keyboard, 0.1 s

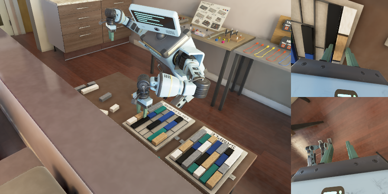R -254 676 1801, 0 100 -1, -48 1 88, 41. L 23 800 969, 0 100 0, -70 0 71, 40. Base. Camera 842, 3 58 82, 100 -6 0

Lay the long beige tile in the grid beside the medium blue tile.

L> r9 w1
